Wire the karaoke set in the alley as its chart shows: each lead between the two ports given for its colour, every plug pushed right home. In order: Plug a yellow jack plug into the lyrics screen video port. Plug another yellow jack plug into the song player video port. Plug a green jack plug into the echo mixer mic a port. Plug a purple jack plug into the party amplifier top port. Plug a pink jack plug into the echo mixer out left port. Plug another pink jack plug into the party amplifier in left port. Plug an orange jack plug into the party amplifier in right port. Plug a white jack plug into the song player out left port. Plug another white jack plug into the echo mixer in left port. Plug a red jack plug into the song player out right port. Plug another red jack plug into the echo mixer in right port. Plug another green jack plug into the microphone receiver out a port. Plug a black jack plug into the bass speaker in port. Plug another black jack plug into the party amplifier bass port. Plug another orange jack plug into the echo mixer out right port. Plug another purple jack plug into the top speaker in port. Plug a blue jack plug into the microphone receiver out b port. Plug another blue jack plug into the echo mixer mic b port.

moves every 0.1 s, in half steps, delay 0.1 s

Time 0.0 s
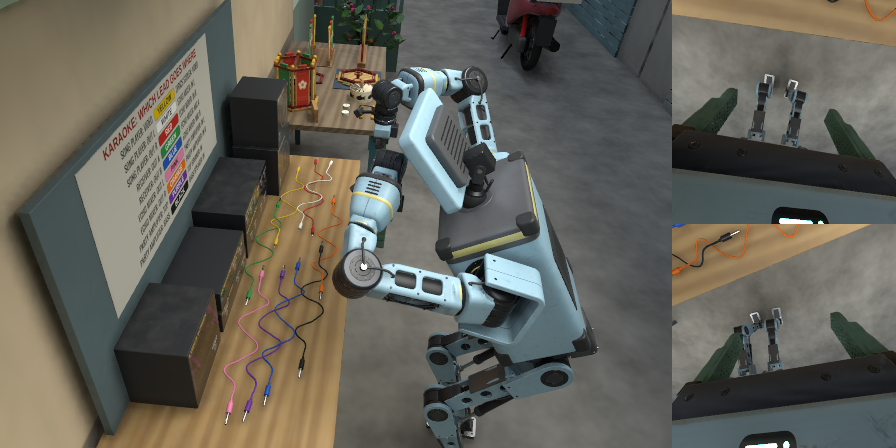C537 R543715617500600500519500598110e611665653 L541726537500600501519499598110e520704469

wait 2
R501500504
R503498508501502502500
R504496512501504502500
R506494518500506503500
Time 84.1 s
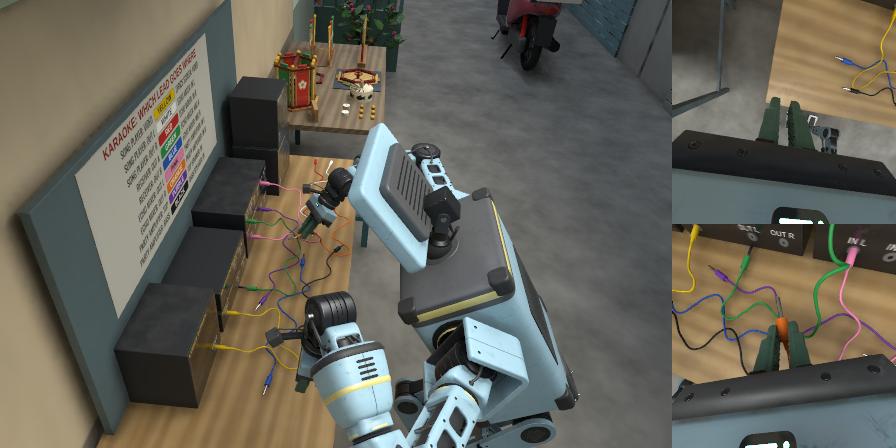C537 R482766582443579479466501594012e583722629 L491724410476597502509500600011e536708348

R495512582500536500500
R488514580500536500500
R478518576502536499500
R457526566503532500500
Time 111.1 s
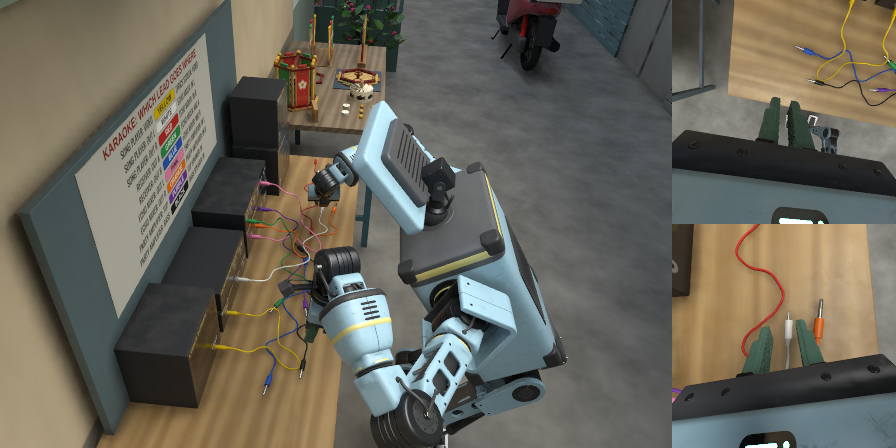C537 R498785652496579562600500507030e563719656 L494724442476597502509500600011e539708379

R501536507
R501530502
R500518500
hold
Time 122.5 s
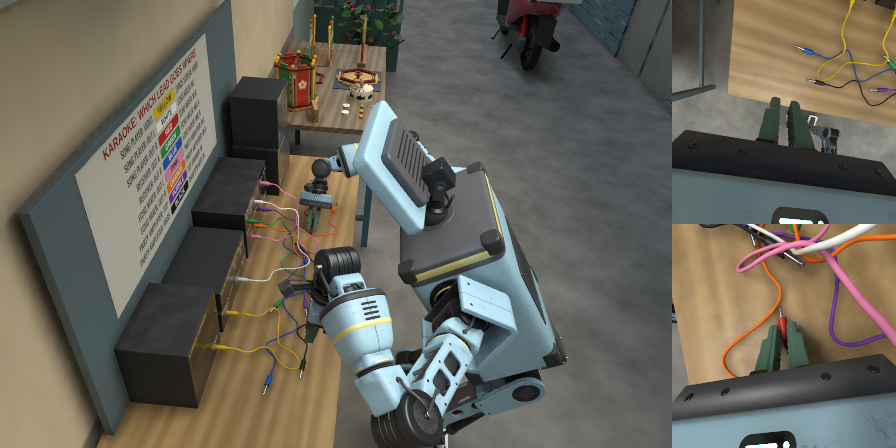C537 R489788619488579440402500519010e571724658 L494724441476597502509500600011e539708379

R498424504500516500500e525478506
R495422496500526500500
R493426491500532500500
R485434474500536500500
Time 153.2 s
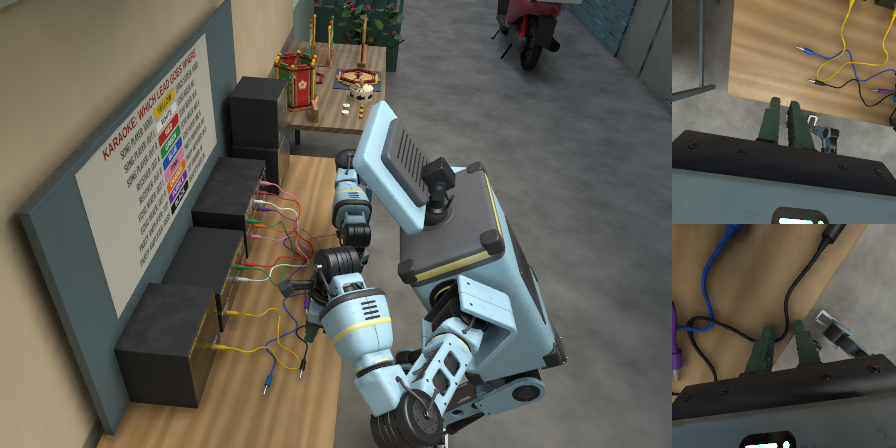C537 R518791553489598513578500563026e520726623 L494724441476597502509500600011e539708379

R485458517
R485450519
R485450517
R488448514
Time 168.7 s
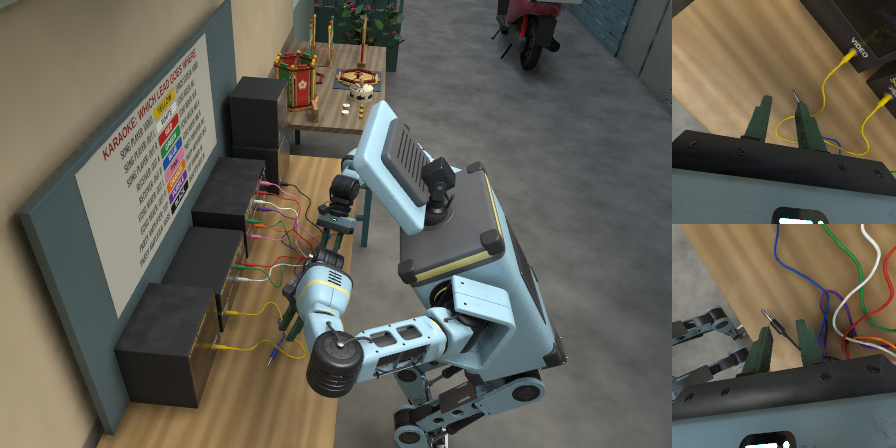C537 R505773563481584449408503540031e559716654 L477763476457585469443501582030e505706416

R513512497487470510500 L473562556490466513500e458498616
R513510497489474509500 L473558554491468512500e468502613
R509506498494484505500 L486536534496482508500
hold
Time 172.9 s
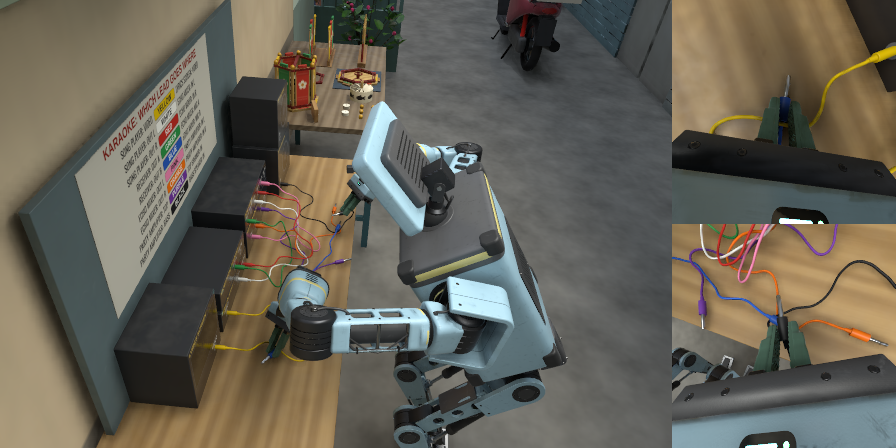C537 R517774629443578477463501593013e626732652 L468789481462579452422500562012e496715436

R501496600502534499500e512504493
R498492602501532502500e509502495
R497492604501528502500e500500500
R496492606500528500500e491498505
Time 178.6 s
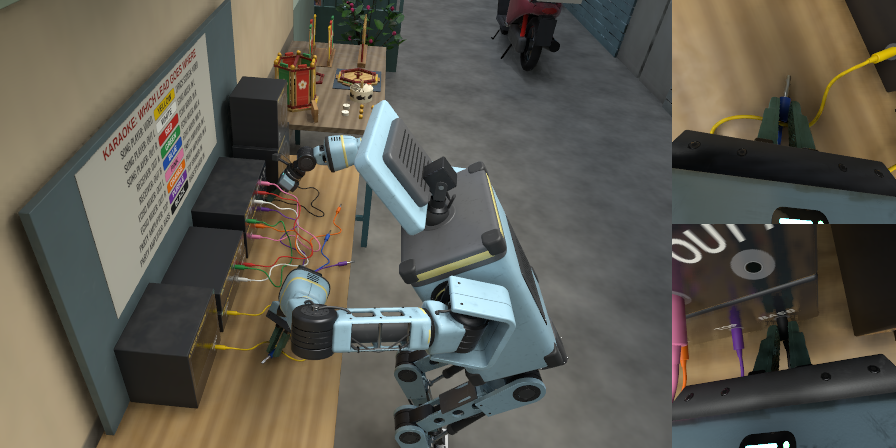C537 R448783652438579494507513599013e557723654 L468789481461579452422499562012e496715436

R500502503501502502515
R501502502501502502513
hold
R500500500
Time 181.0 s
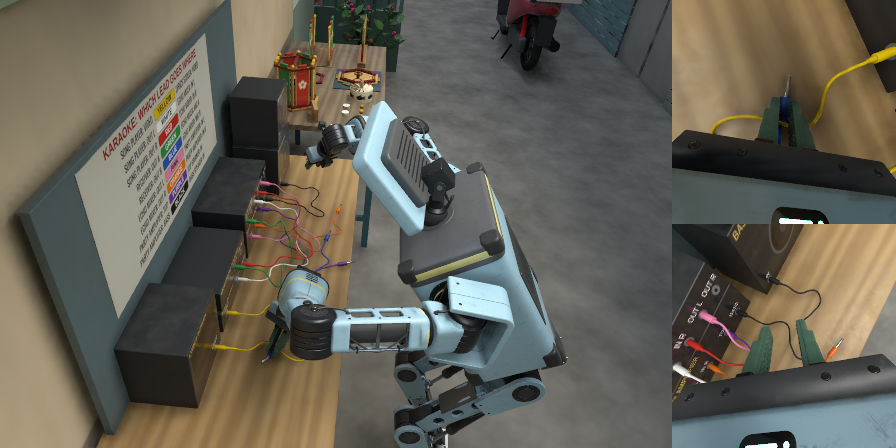C537 R491743648469578554587501548031e573712658 L468789481462579452422500562012e496715436

R555542493499534498500e506502501
R548560493499534498500
R541572494499536498500
R539582495498536497500
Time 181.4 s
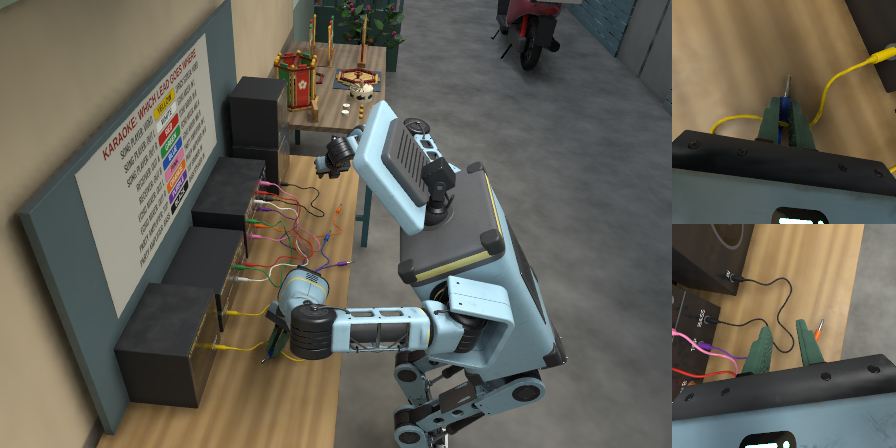C537 R502755647485578560597501523031e574714658 L468789481462579452422500562012e496715436

R536584495499534498500
R538584493500534500500
R535578493500532500500
R520548497497520500500
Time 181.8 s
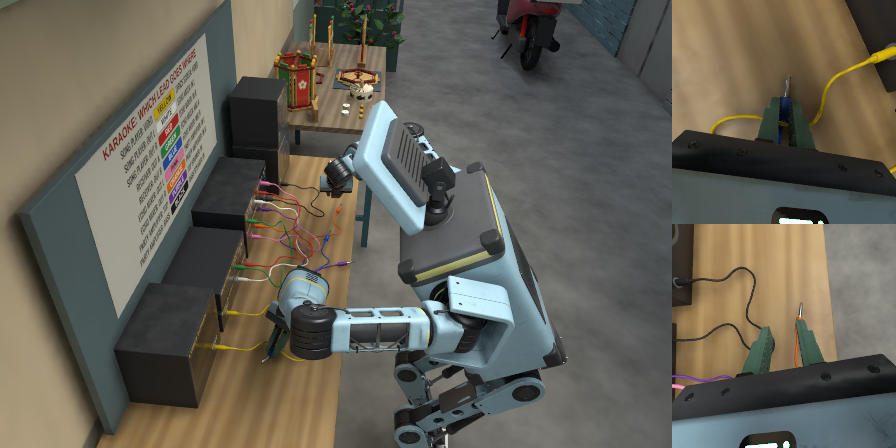C537 R510773646501578562600500498031e571719658 L468789481462579452422500562012e496715436

R506516498
hold
R500500500500500500500
R500504503
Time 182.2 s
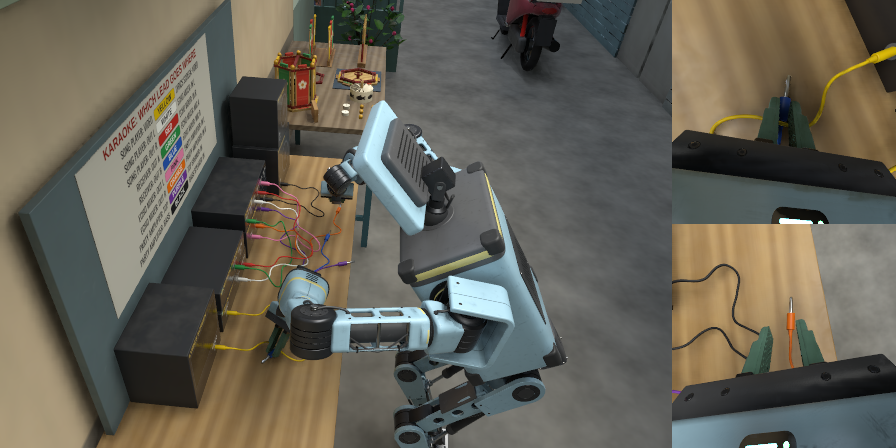C537 R511775646503579561600500495031e570719658 L468789481462579452422500562012e496715436

R506530518
R511556534502500499500
R509556531e514510505
R505546519e503504500
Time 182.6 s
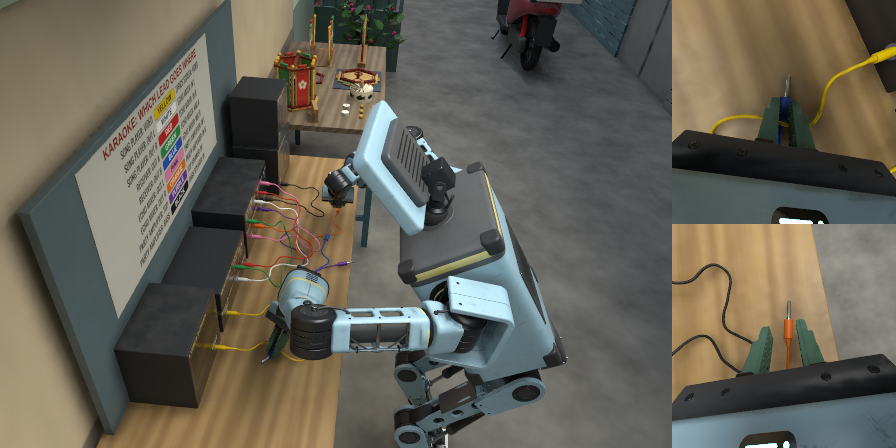C537 R513785651504579562600500494031e573721659 L468789482462579452422500562012e496715436

R501536507
R501530502
R500518500
hold
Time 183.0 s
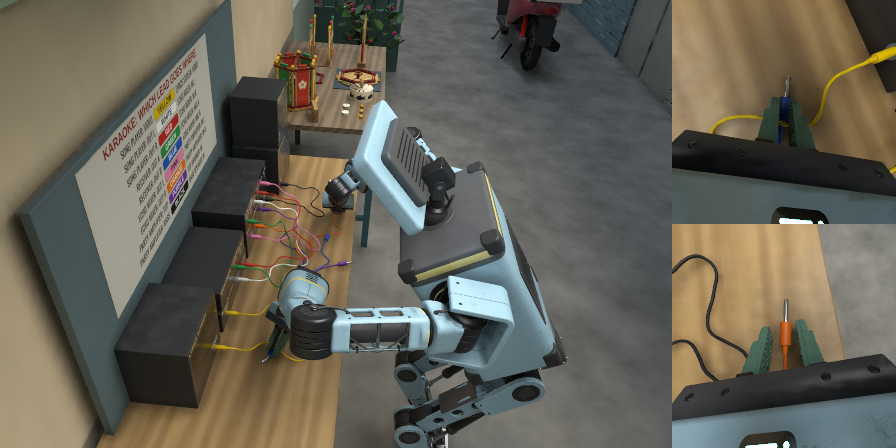C537 R513790652503578562600500495031e572722659 L468789481462579452422500562012e496715436

R500506500497500500469
hold
hold
R498506501
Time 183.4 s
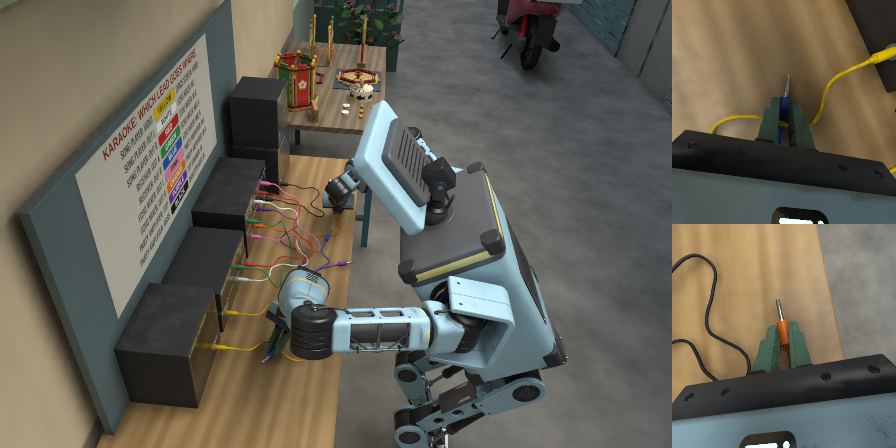C537 R513790652504579562600499494013e572722658 L468789481462579452422500562012e496715436

hold
hold
hold
hold
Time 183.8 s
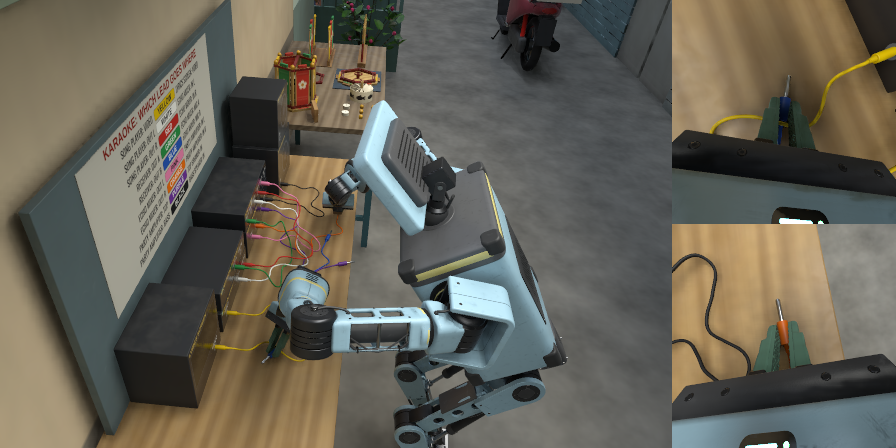C537 R513790652504579562600499494012e572722659 L468789481462579452422500562012e496715436

hold
hold
hold
R498474501
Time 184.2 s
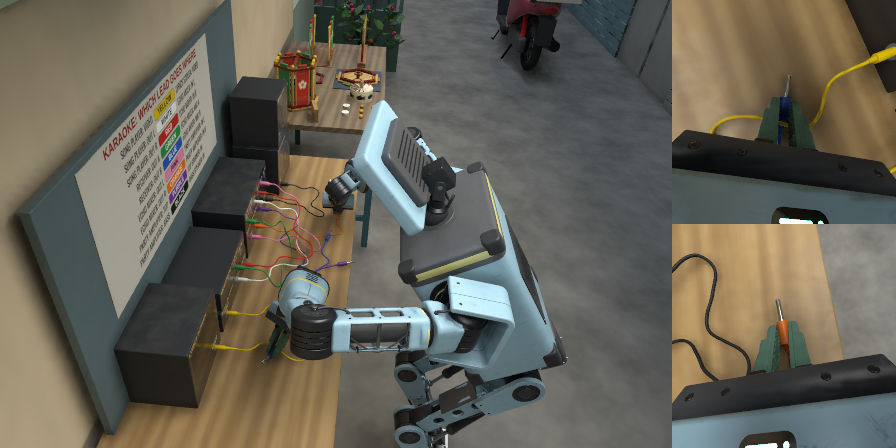C537 R513790652504579562600499494012e572722659 L468789481462579452422500562012e496715436

R494446502500498500500
R486442501501484502500
R476454501501470502500
R470464500502464499500
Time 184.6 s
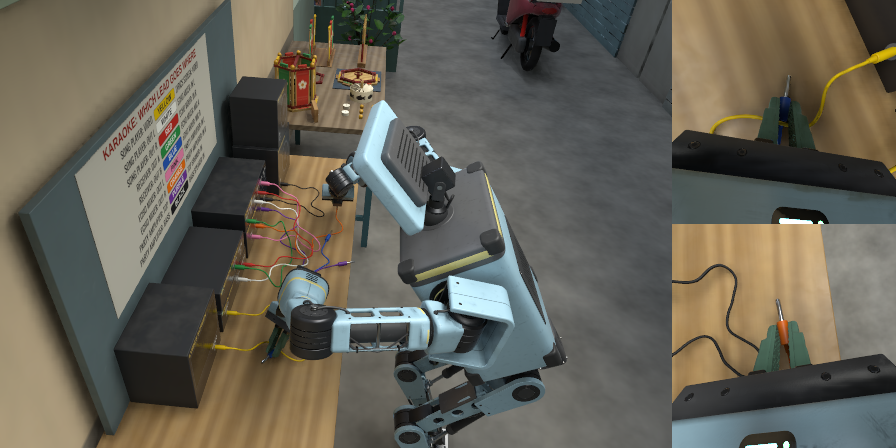C537 R510780652496579562600500506012e576721659 L468789481462579452422500562012e496715436

R466468501502464499500
R466472501501464502500
R464476500501464502500
R464482500500464500500
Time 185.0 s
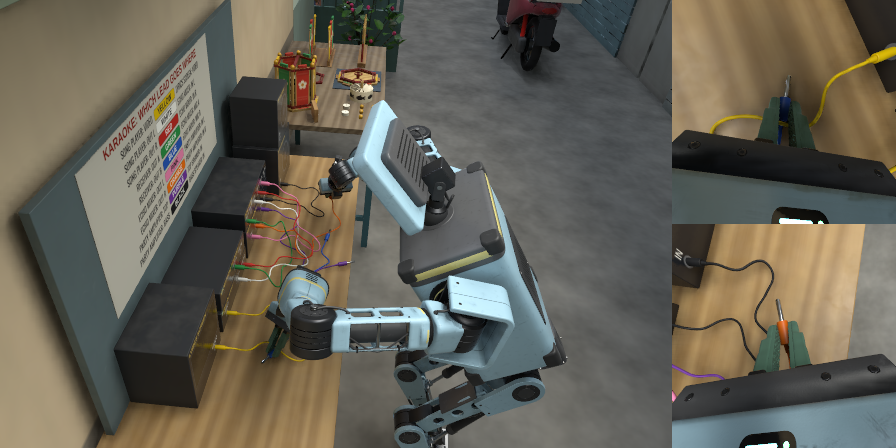C537 R502773652479578559594500534012e579721660 L468789481462579452422500562012e496715436

R463486501500464500500
R463488501501462502500
R462492499501462502500
R462492499501464502500
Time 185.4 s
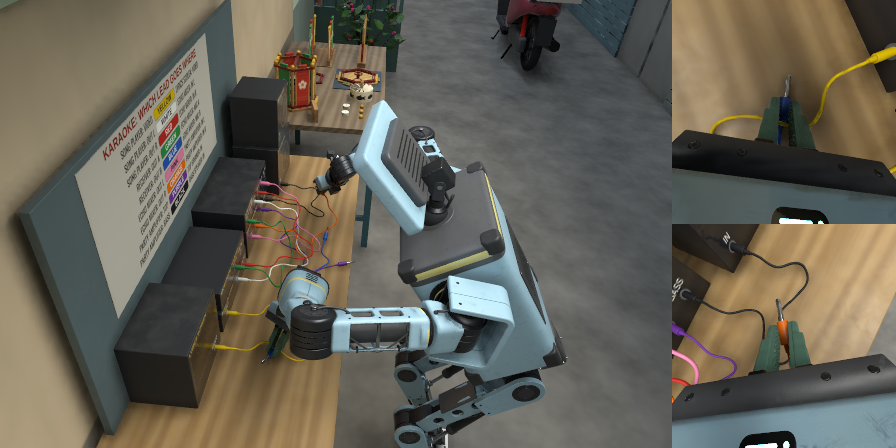C537 R494771652463578551581499559012e582721660 L468789481462579452422500562012e496715436

R462488499501464502500
R464482500500464500500
R466480498498464501500
R466478498500464503500
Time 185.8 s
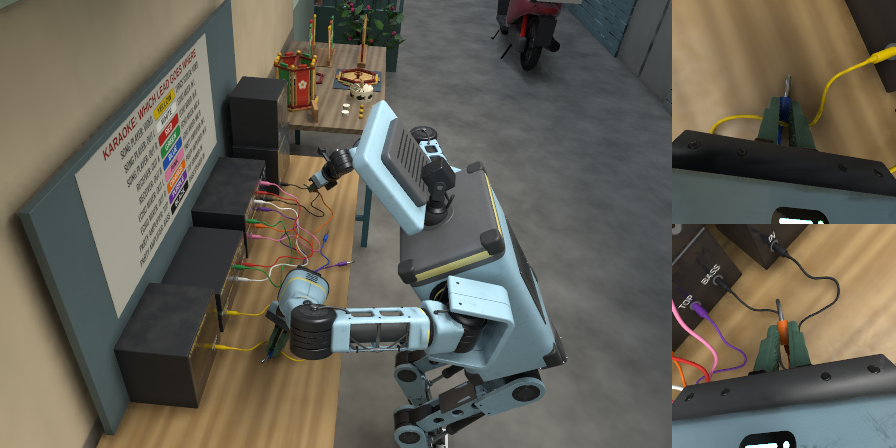C537 R486768652451578539562500579012e584721660 L468789481462579452422500562012e496715436

R464478500501464502500
R464480500500464500500
R463480498500462500500
R463482498501462502500
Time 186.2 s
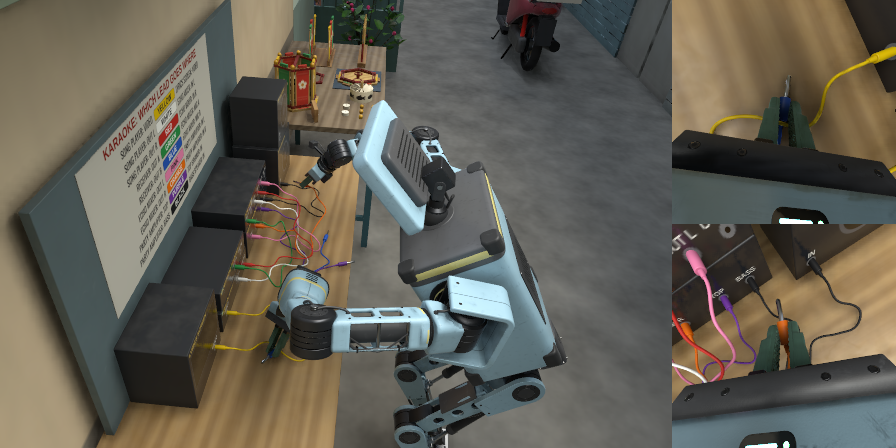C537 R477763651442578523537500593012e584721660 L468789481462579452422500562012e496715436

R464484500501464502500
R464484500500464500500e484486499 Le498500501
R462484499500466500500e476484496
R456488501501478502500e464484493
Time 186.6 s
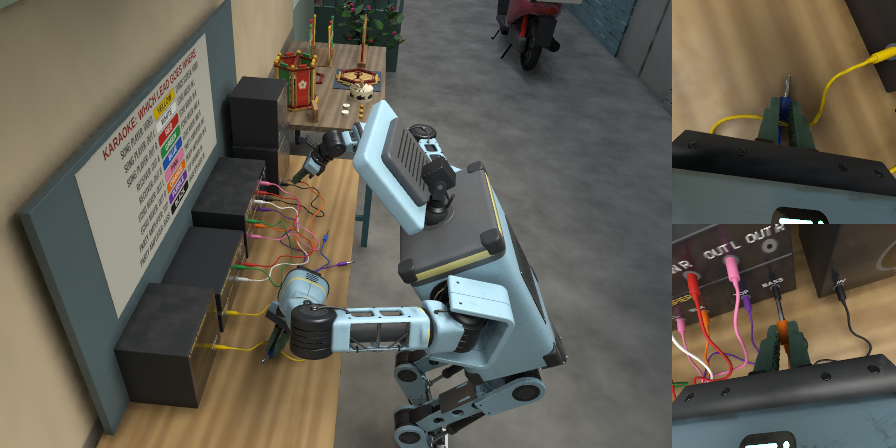C537 R469759651437577507511500599012e580719660 L468789481462579452422500562012e496715436

R454498503e457486493
R468498502
hold
hold
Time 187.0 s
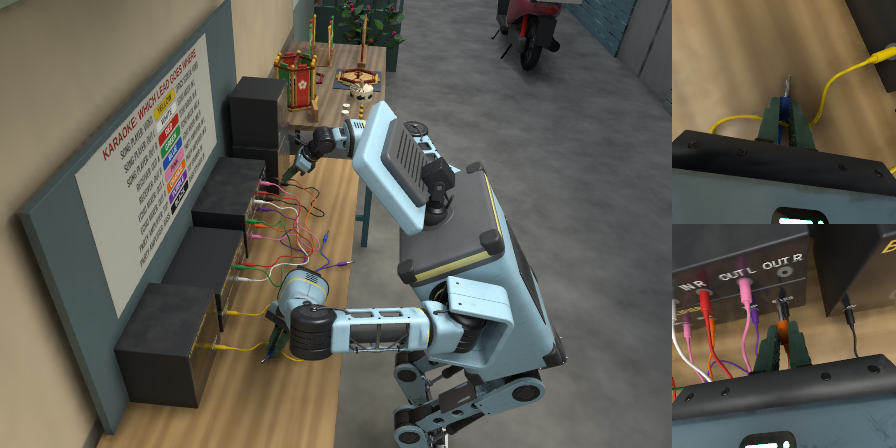C537 R462759651437577505507500600012e574717659 L468789481462579452422500562012e496715436

hold
hold
R485500514
R470500526
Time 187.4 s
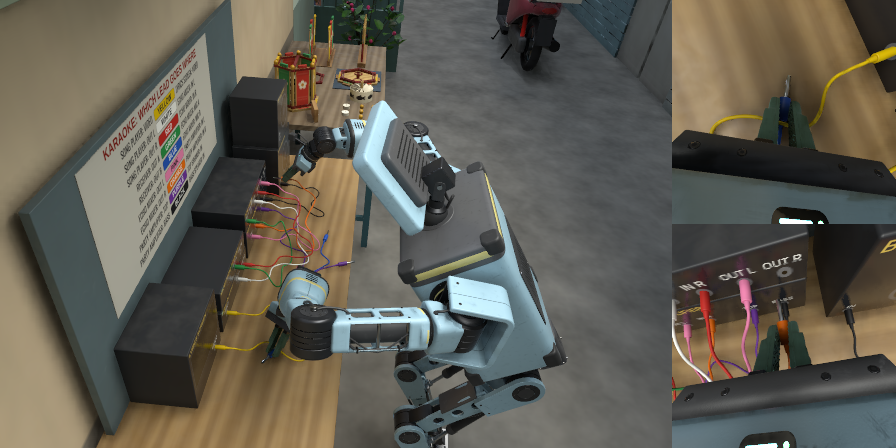C537 R461759653437577505507500600012e573716659 L468789481462579452422500562012e496715436

R466500521
R470500510
R475498504
R480500503
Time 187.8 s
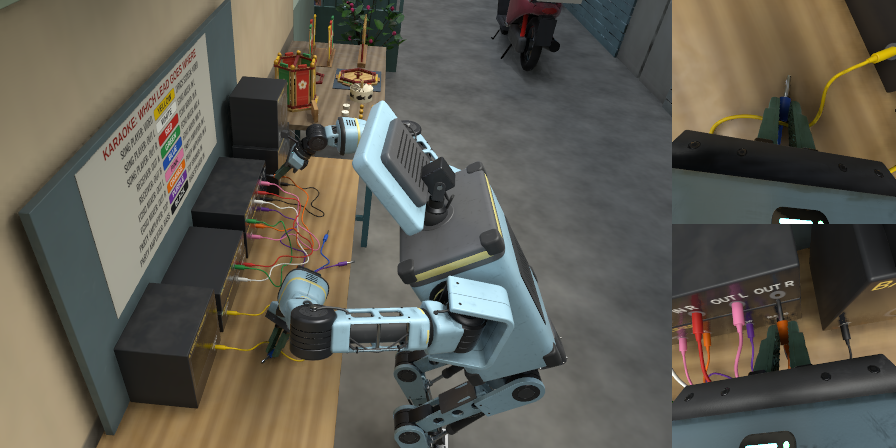C537 R455759655437577505507500600012e567715657 L468789481462579452422500562012e496715436

R488500501
R494498499
hold
hold
R490498500
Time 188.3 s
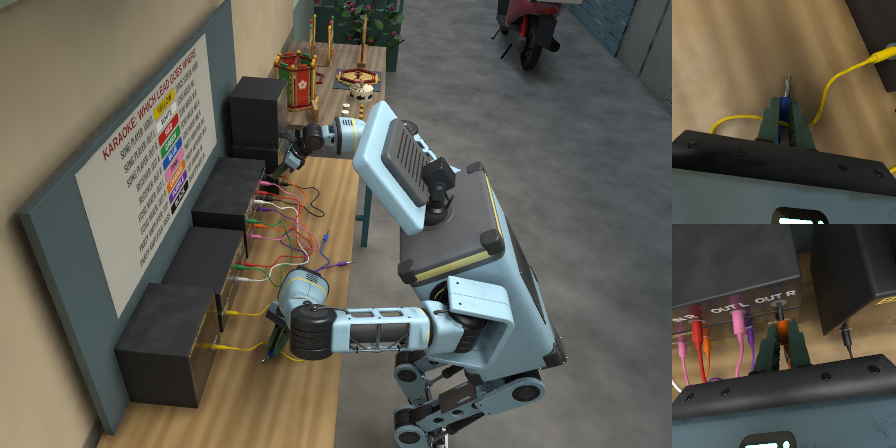C537 R453759656437577505507500600012e565715656 L468789481462579452422500562012e496715436

R478498502
R474498502
R471498502
R471500502e480492490
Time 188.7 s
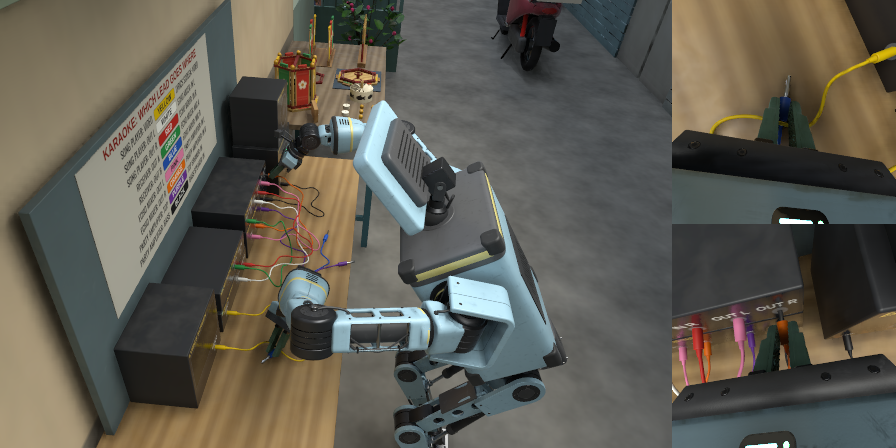C537 R450759656438578505507500600012e561714655 L468789481462579452422500562012e496715436

R467500503
R472500504
R481500502
hold
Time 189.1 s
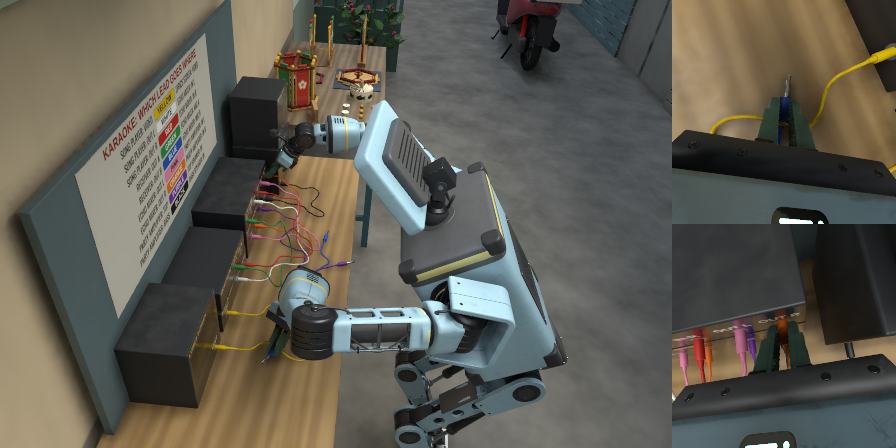C537 R447759656439579505508500600012e558713653 L468789481461579452422499562012e496715436

hold
R493500501
R497500500501500504514
R499498498
hold
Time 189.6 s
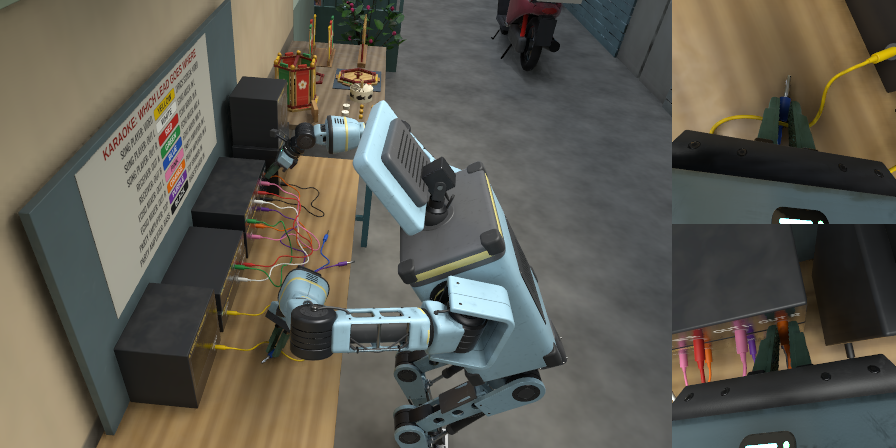C537 R446759656438578505508500600026e558713654 L468789481462579452422500562012e496715436

R503502500500500503500
R506498501
R519480498
R535462490500498500504
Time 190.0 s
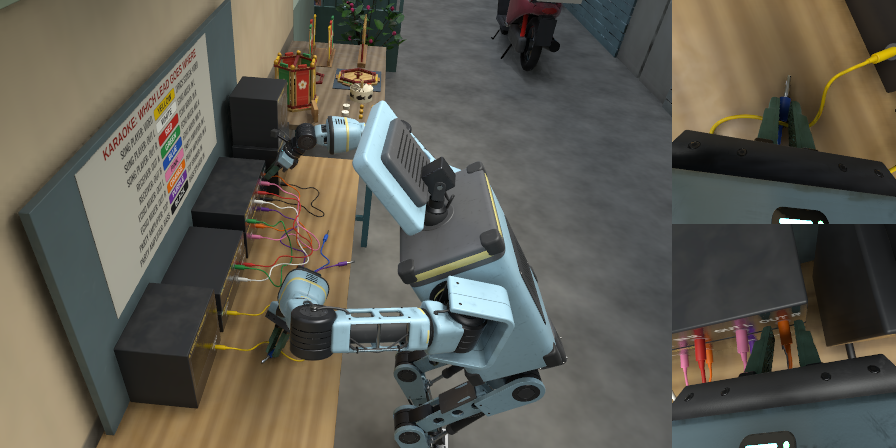C537 R448758656437577505508500600026e561713655 L468789481462579452422500562012e496715436

R548462473499494496500
R553472454500488490500
R558484435500484487500
R560492421500480487500
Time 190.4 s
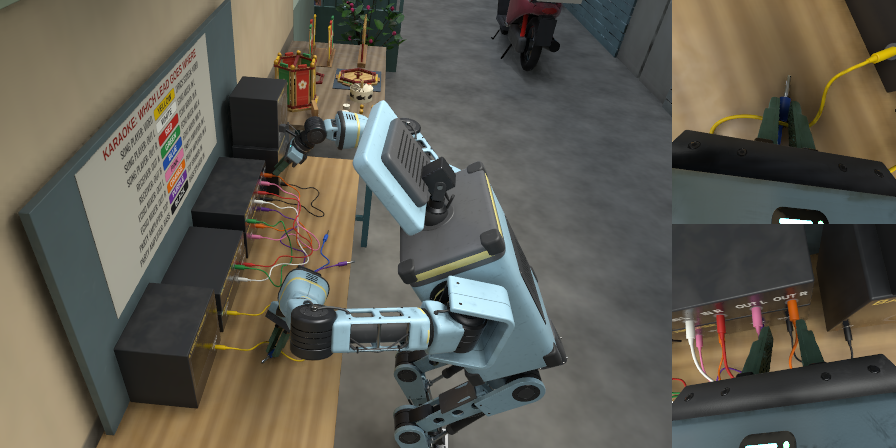C537 R458751649440580501501500600030e569713657 L468789481462579452422500562012e496715436

R562496417501478484500e526494505
R564498415501478484500e518498504
R564500415501480484500e512504503
R563502418502480483500
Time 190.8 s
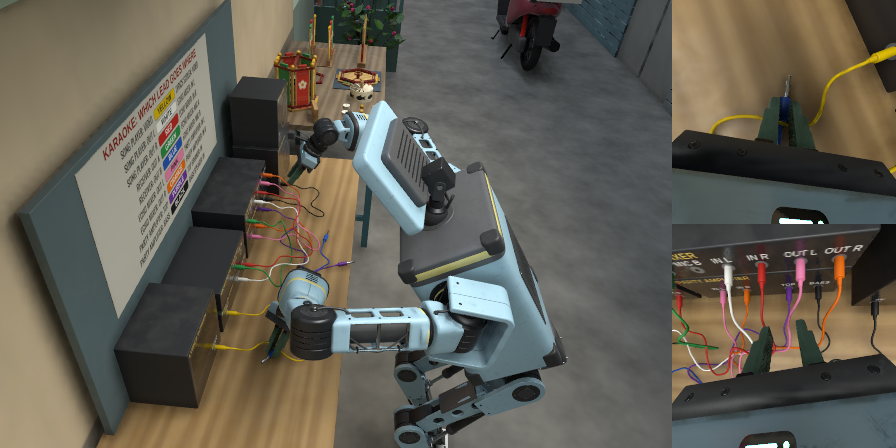C537 R472750630449586493486499599030e574713658 L468789481462579452422500562012e496715436

R562502417503478485500
R564502415503478485500
R564504415503478485500
R562504417503480485500
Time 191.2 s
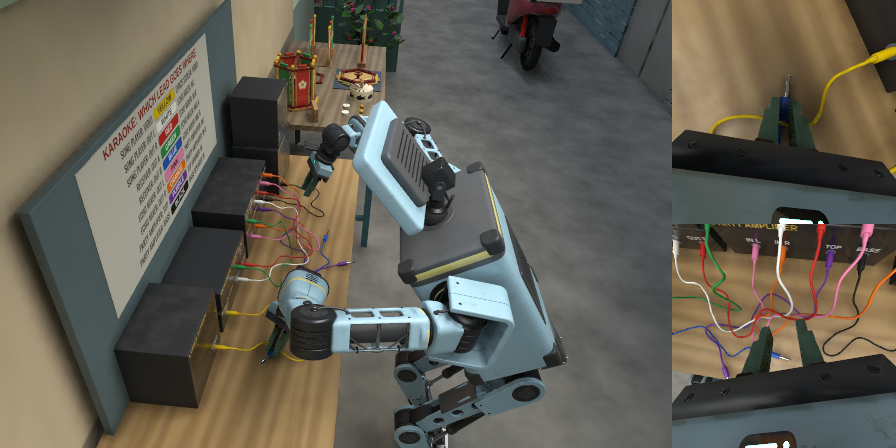C537 R485750615458590489472499596030e574713658 L468789481462579452422500562012e496715436

R560510421503480485500
R558518422503478485500
R557532426505480486500
R551544432506482488500
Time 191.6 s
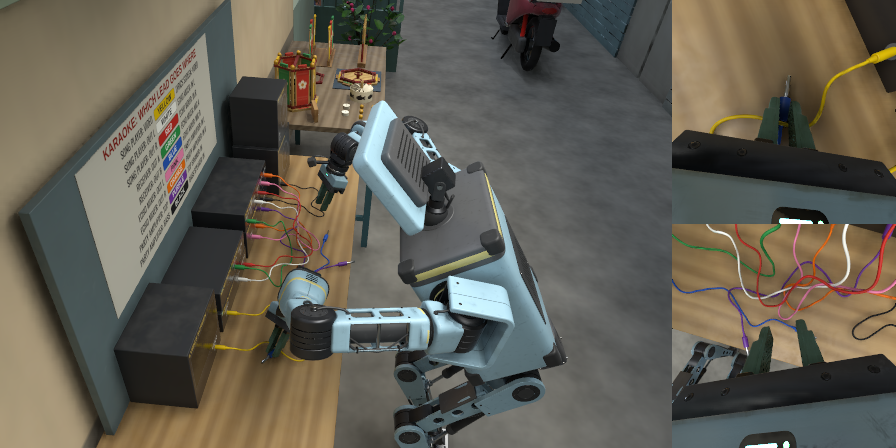C537 R500753595471595487456499590030e569711657 L468789481462579452422500562012e496715436

R548556435506482488500
R547562436506482488500
R548564438506482488500
R544560443505484491500
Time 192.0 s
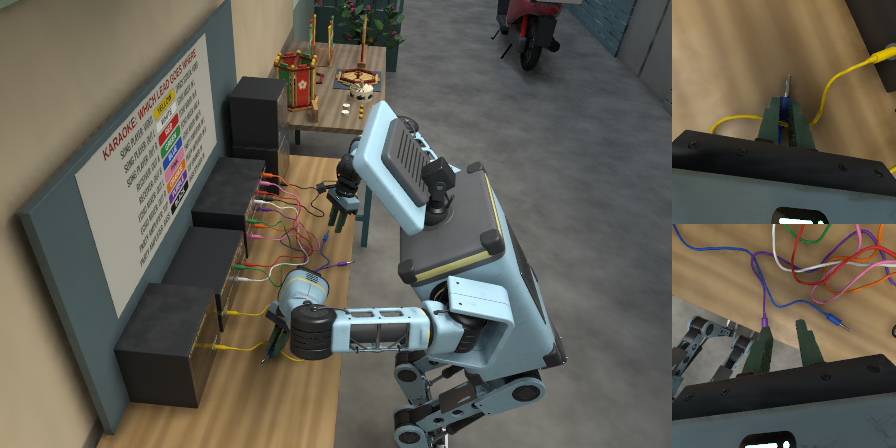C537 R511765581482598488444499583030e559711654 L468789481462579452422500562012e496715436

R527536466504490495500
hold
R500500500
R500500500
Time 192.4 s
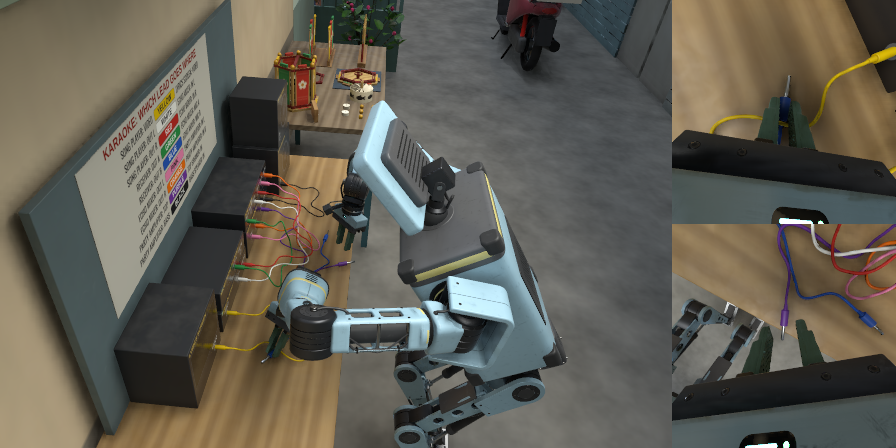C537 R516772575486598490439499579030e555711652 L468789481462579452422500562012e496715436

R500506500
R500532500499500498500
R499558498
R499564498
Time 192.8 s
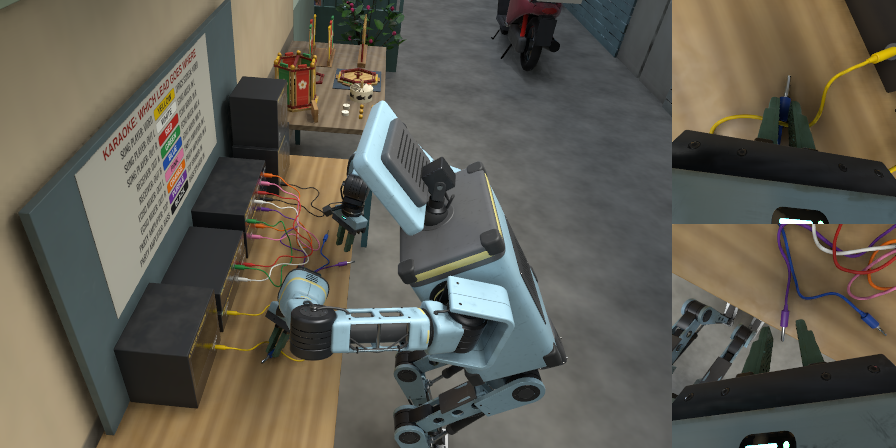C537 R516777575486598489439500579030e553715652 L468789481462579452422500562012e496715436

R499556498
R502544499e492514496
R500532500e495510496
R500526500e495510496
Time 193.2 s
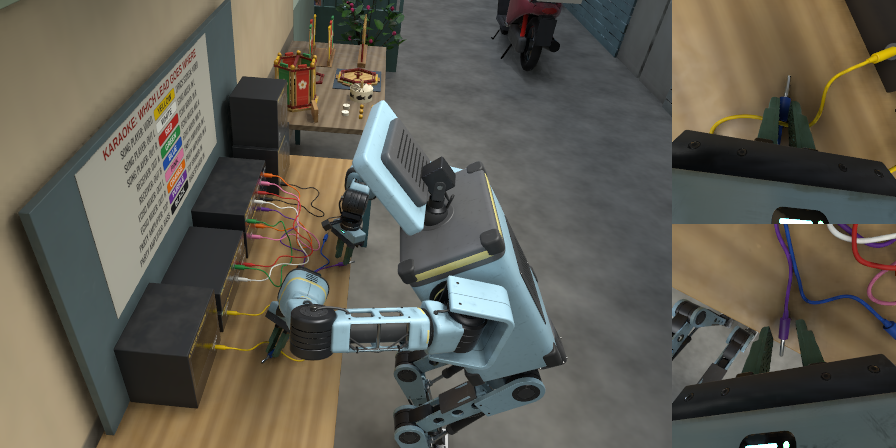C537 R516788575486598489439500579030e552719651 L468789481462579452422500562012e496715436

R500524500e496510498
R500514500e498504501
R500504500
R500504500500500500470
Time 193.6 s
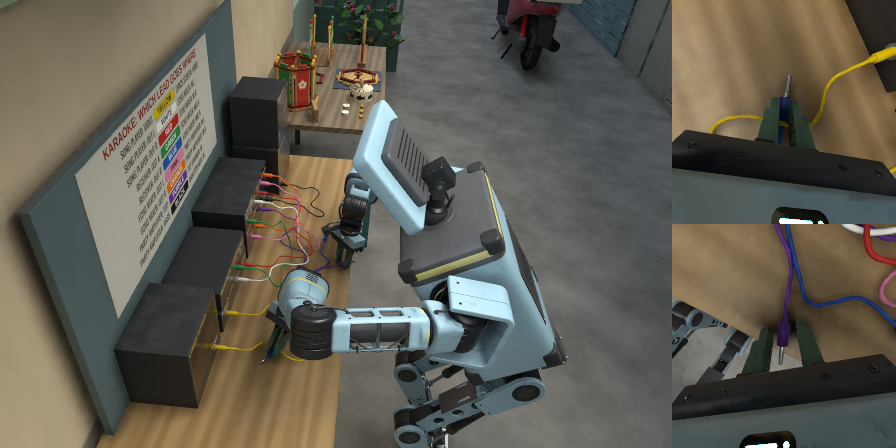C537 R516792575486598489439500579030e551720651 L468789481462579452422500562012e496716436

hold
hold
hold
hold
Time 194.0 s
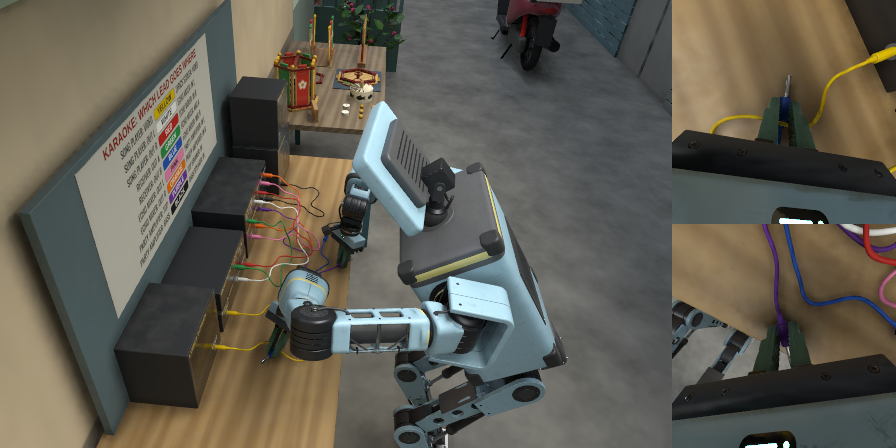C537 R516792575486598489439500579013e551719651 L468789481462579452422500562012e496716436

hold
R501484512499498498500
R502466526499496498500
R505468546500486500500
R505480565501476502500
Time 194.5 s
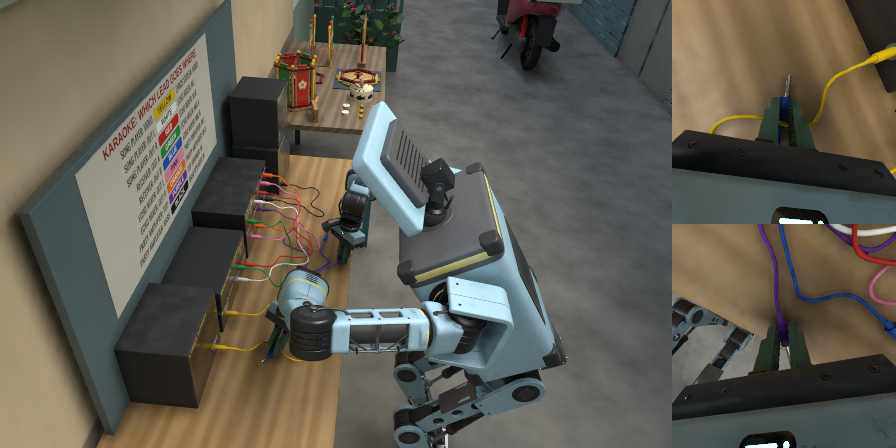C537 R516787579487598488437501577013e559719654 L468789481462579452422500562012e496716436

R505490575500472500500
R504494578500470500500
R506496579501470502500
R506498579501472502500
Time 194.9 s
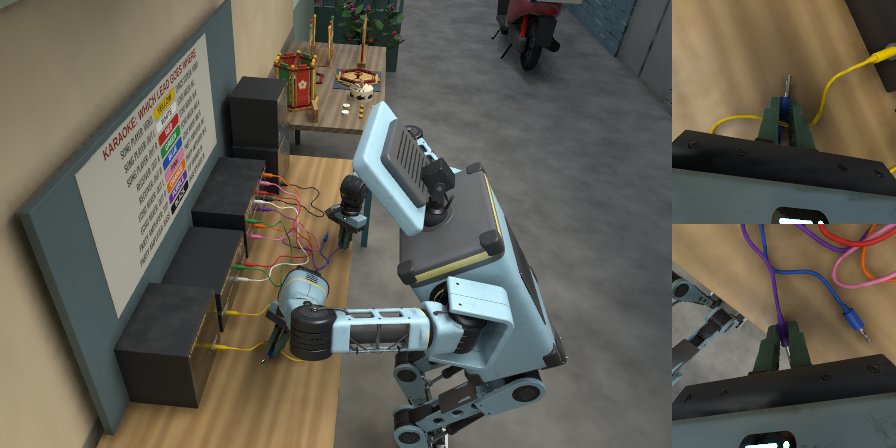C537 R517785595489598485422501562013e578722660 L468789481462579452422500562012e496716436

R505498582502472499500
R505500582502470499500
R507500581500470500500
R505500582501472502500
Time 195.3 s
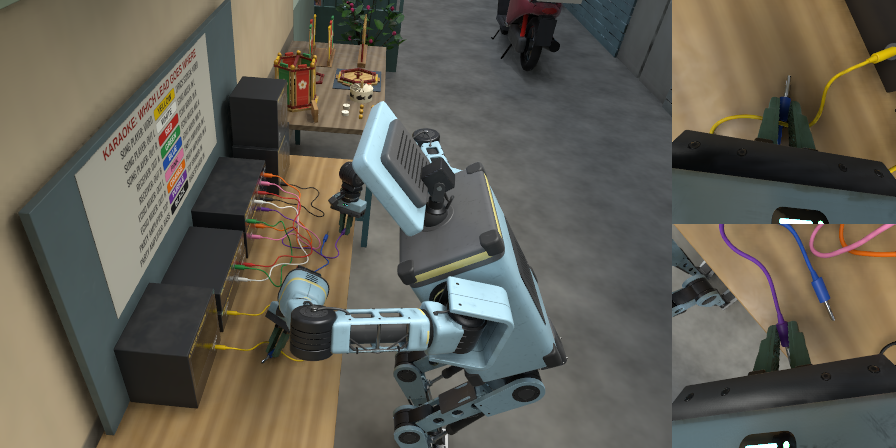C537 R518785611493598484411501546013e588724660 L468789481462579452422500562012e496716436

R504502580503472500500
R503502579503470500500
R499504577500470500500
R499506574500472500500
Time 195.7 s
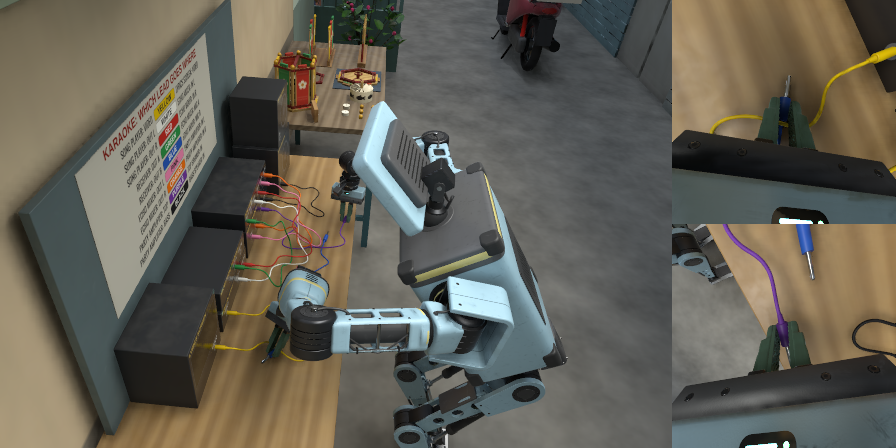C537 R519785631497598483403501522013e596725660 L468789481462579452422500562012e496716436

R495506572503472500500
R493508569503472500500
R493510563500472500500
R494514555501476502500
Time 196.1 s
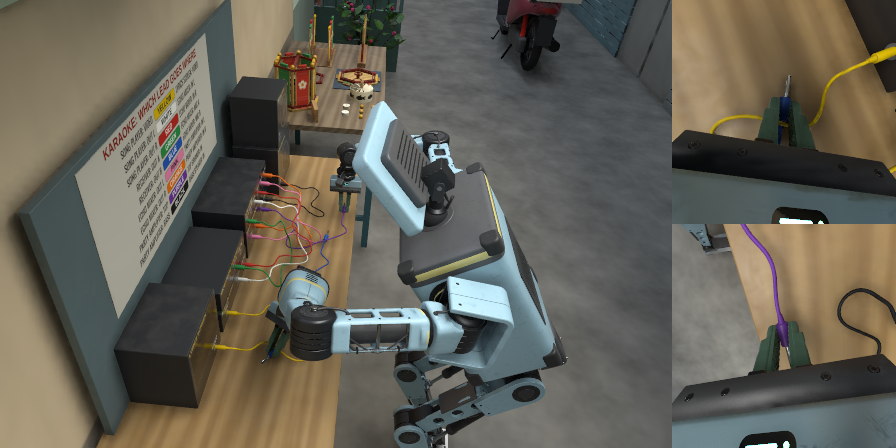C537 R518787647501598482400501501013e594725660 L468789481462579452422500562012e496716436

R498520537501486502500
R499526518
R498518507
hold
